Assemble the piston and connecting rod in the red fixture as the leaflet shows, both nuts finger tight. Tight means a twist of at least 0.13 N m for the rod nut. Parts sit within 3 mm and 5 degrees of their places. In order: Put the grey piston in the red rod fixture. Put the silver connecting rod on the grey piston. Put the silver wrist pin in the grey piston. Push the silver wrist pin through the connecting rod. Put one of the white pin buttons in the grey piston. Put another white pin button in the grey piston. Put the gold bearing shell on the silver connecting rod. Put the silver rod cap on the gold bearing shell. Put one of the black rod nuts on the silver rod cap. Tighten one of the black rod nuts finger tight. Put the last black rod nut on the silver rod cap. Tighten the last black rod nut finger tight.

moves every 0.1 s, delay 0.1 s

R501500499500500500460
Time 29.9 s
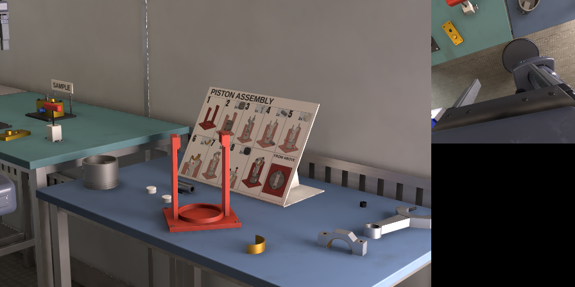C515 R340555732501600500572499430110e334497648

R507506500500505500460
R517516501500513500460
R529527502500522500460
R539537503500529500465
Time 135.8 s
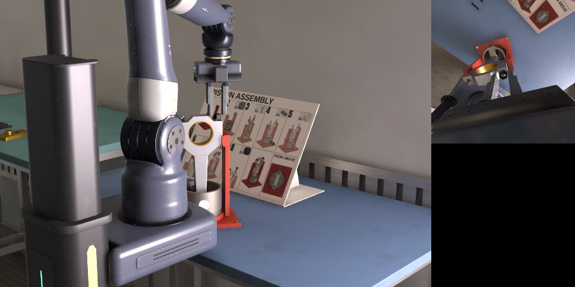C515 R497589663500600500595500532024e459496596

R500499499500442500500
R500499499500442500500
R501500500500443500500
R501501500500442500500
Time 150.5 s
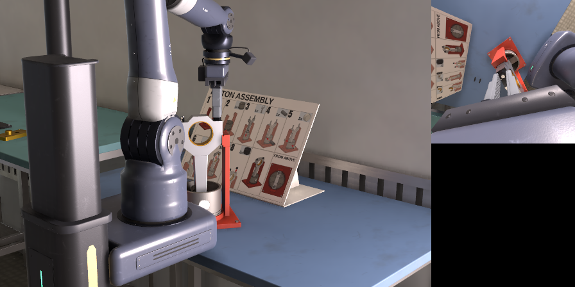C515 R496590663500600499479499402016e459496596

R501500499500554500500
R501500499500542500500
R501500499500527500500
R501500500499520500500
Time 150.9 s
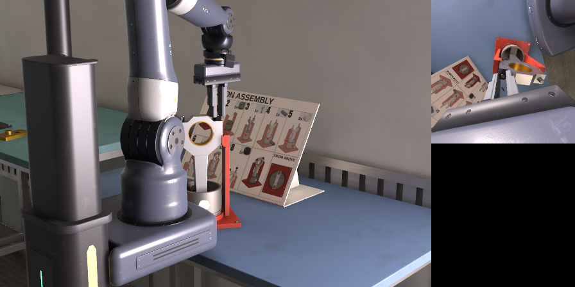C515 R497590663500600499417500445016e459496596

R501500500499519500500
R501500500500518500500
R501500500500517500500
R501500500500511499500
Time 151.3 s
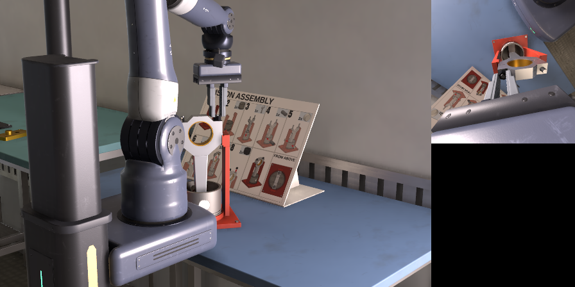C515 R497590663500600498405500470016e460496597

hold
R501500500501502500500
hold
R501500500500501500500
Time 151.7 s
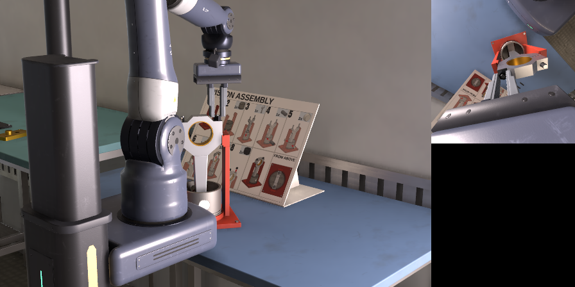C515 R497590663500600498402500479016e460496597

R501500500500501500510
R501500500500500500505
R500500499500500500500
R500500499
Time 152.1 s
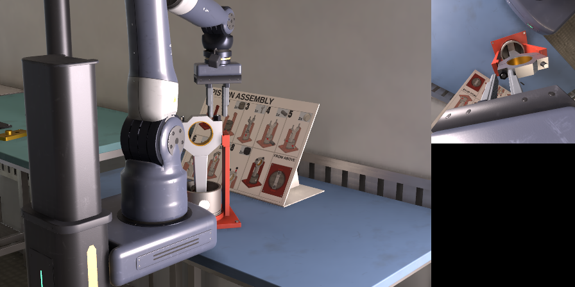C515 R497590663500600498402500480026e460496597

hold
hold
R500487500500499500500
R500476503500496500513
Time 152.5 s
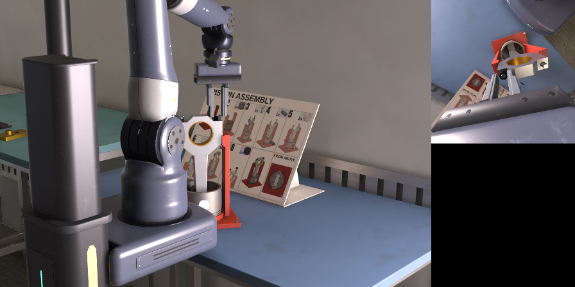C515 R497589663500600498402500480021e460496597

R499479518502485497500
R499488534502472495500
R499497543502465493500
R499503546502463492500
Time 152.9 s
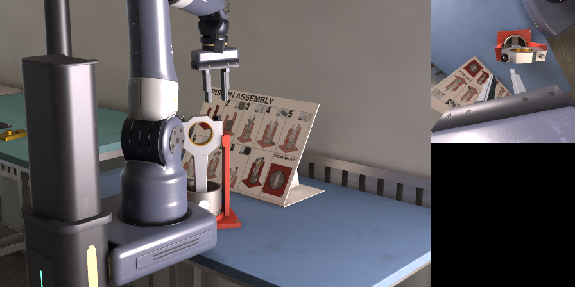C515 R496581673506600501412506452034e461496598

R499507544502464492500
R499510544502463491500
R499512545502463491500
R499513545502463490500
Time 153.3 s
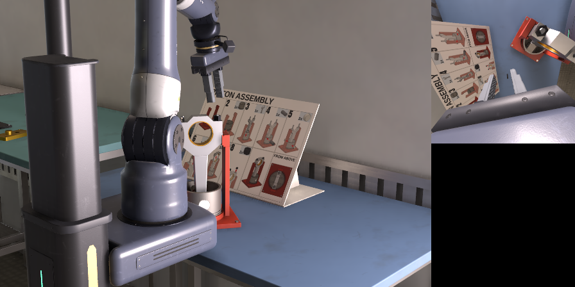C515 R496585693516598509452515414034e465497611

R499514545502463489500
R498514544501463489500
R498514543501464488500
R498514543501465487500
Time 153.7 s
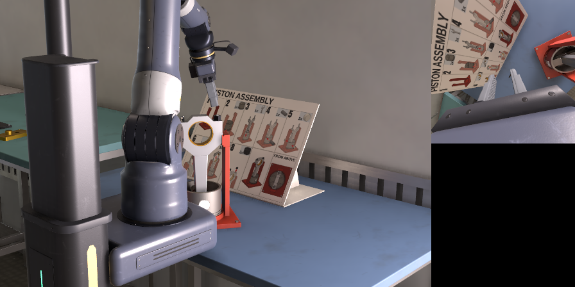C515 R496591713523595520508519402034e467500624

R498514543501465486500
R498513542501465486500
R498511541501466485500
R497509537501469486500
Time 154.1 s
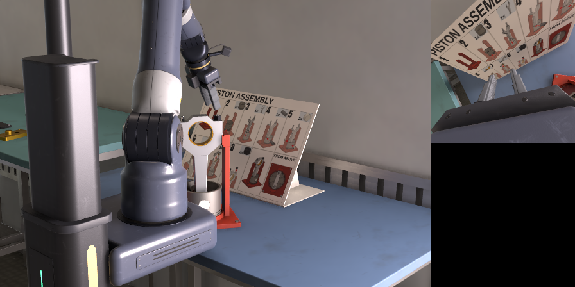C515 R495597732528590534559511420034e467504637

R497507530501474488500
R499504520501482492500
R500501510500491496500
hold
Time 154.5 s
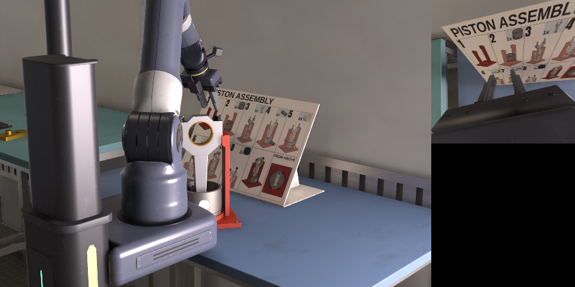C515 R494600744528585543583500445034e467508645

hold
R500499498501500500500
hold
hold
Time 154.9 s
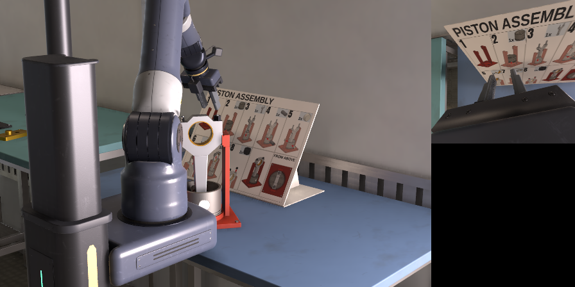C515 R493600744528585544584500446034e467508646

hold
hold
R501499498
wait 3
B500503500
B500513500
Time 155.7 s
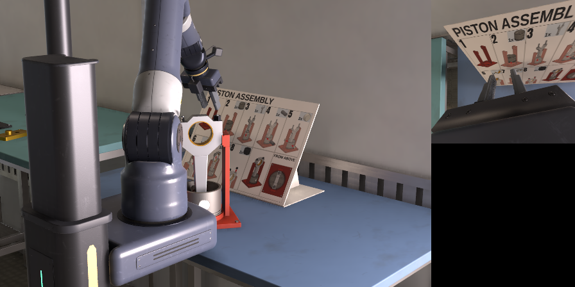C515 R494600744528585544584500446034e467508645

B500527500
B500540500
B500551500
B500558500
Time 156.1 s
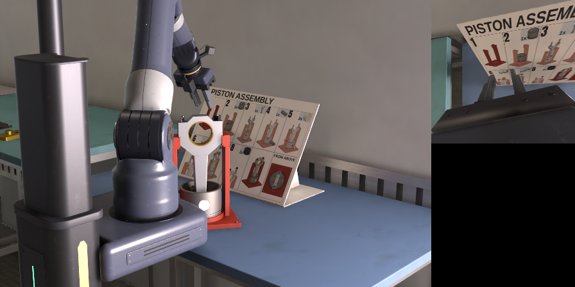C515 R487600751528585544584500446034e460508653

B500559500
B500560500
R500499499 B500555500
B500547500
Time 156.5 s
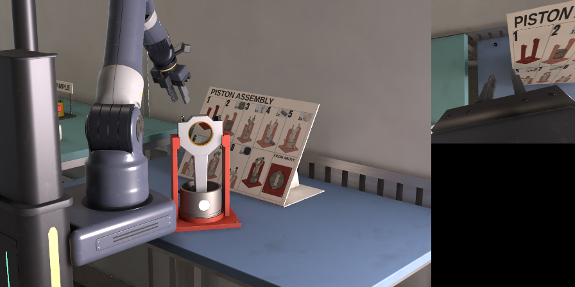C515 R468600769528585544584500446034e441508671

B500537500
B500524500
B500510500
hold
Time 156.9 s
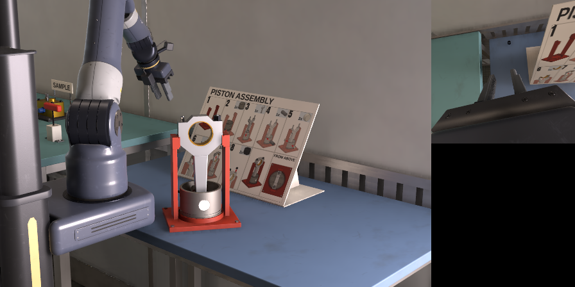C515 R456600781529585544584500446034e430508682

hold
hold
hold
hold
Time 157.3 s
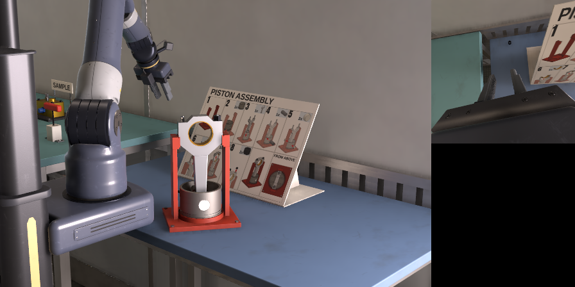C515 R456600781528585544584500446034e429508682

hold
R508509506498501499500
R517521514496502498500
R524533524493503498500
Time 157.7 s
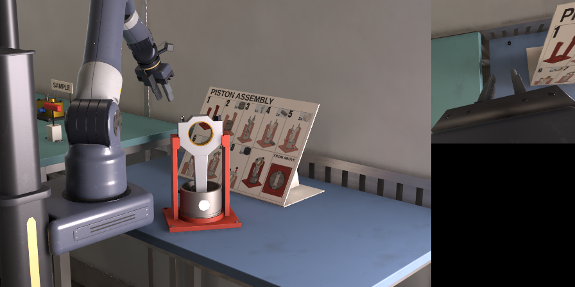C515 R458602783530586542583498445034e430509684

R527539530493504498500
R527543534494505499500
R526545536496507499500
R527544534498508501500
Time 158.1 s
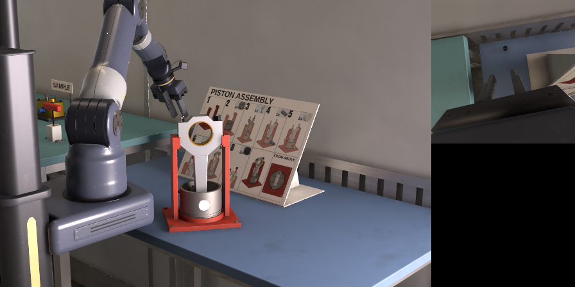C515 R470620797534589531579491440034e435525703

R529545531500508503500
R534545526503508504500
R535542520504507505500
R531533513504506504500
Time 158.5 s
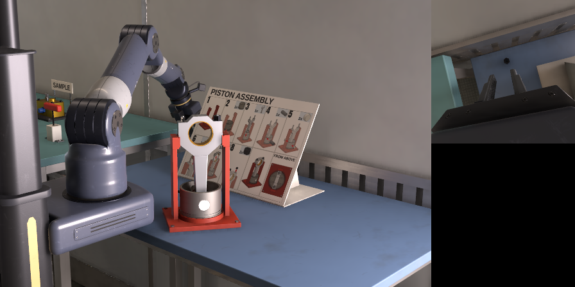C515 R483640810533590527572494431034e443549718

R523522507504504503500
R512510503
hold
hold
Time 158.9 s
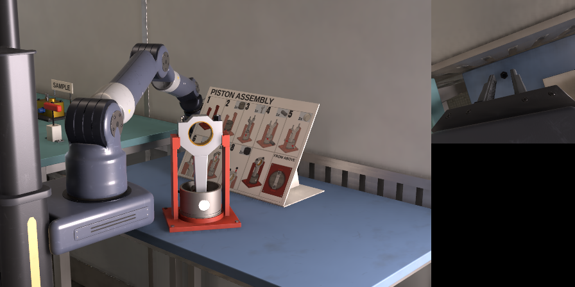C515 R491649813531591528568500427034e449562722

hold
hold
R500506499
R499512499
R499515498
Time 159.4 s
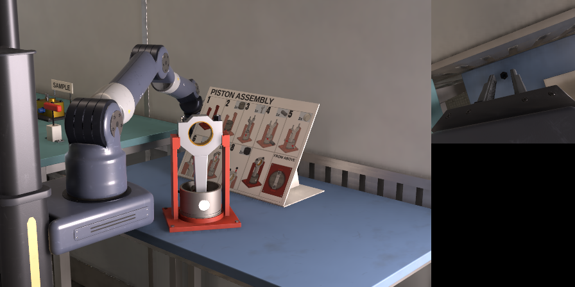C515 R491651813531591529568500427034e449563722

R500512498
R500507498
R500501499
hold
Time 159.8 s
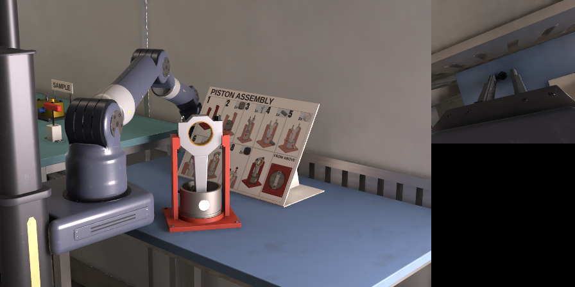C515 R491655813531591529568500427034e449566723

R500499499501501500466
hold
R500498499500500500500
hold
hold
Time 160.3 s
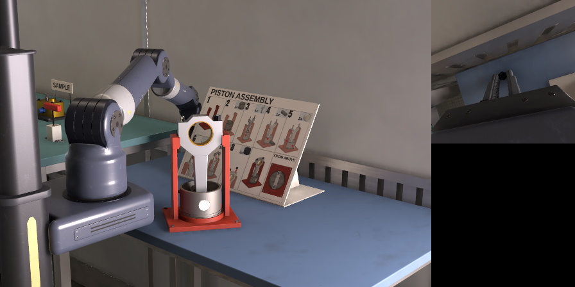C515 R491655813531590529568500427017e449566723

R500499499
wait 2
R499486498
R496472496498498500500
R485464488491492498500
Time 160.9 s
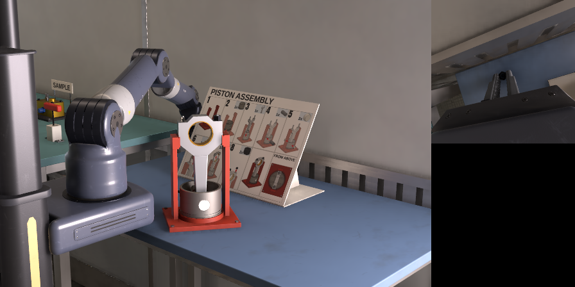C515 R491653813531590529568500427016e449565722

R474465478484486496500
R467465467479481495500
R467467457476478496500
R471468451476479498500
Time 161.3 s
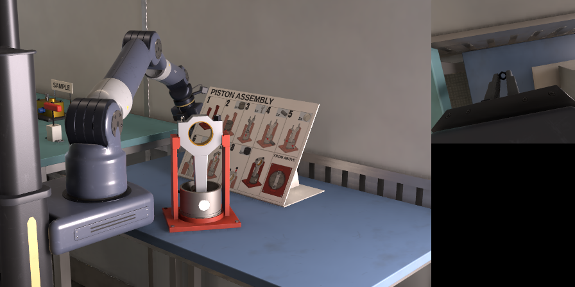C515 R481638804531594516580483443016e443551719

R477468447478481499500
R484468444481482501500
R489468442483483502500
R493468442485485503500
